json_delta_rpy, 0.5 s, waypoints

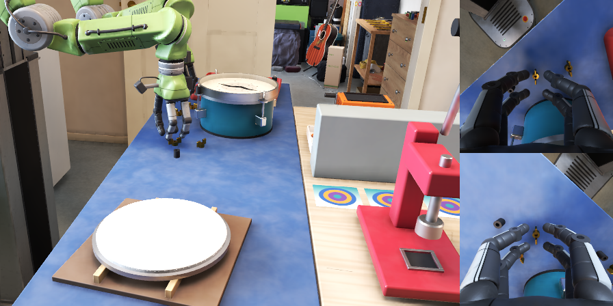R 416 -178 38, 0 0 -100, -59 81 0, 21, tips 19 -19 146, 18 18 147, -18 19 146, -18 -19 146. L 386 59 63, 0 0 -100, 63 78 0, 22, tips 19 19 147, 18 -19 147, -18 -19 146, -18 19 146. Base. Camera 630 -1253 459, -6 92 -40, 100 8 4

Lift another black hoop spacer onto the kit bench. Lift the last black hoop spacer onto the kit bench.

{"right": {"position": {"x": 7.3, "y": 19.7, "z": 73.6}, "rotation": {"roll": 0.0, "pitch": 0.1, "yaw": 0.0}, "thumb": {"thumb_x": 0.0, "thumb_y": -0.9, "thumb_z": 0.6}, "index": {"index_x": 0.0, "index_y": 0.3, "index_z": 0.1}, "middle": {"middle_x": 0.0, "middle_y": -0.1, "middle_z": 0.1}, "ring": {"ring_x": 0.0, "ring_y": 0.1, "ring_z": 0.0}}, "left": {"position": {"x": 58.7, "y": 9.2, "z": 96.1}, "rotation": {"roll": 0.3, "pitch": -0.1, "yaw": -23.2}, "index": {"index_x": 0.0, "index_y": -0.7, "index_z": -0.6}, "middle": {"middle_x": 0.0, "middle_y": -0.3, "middle_z": 0.7}, "ring": {"ring_x": 0.0, "ring_y": 0.1, "ring_z": -0.1}}, "base": {"forward": -0.1, "left": -0.1, "turn_left": 0.0}}
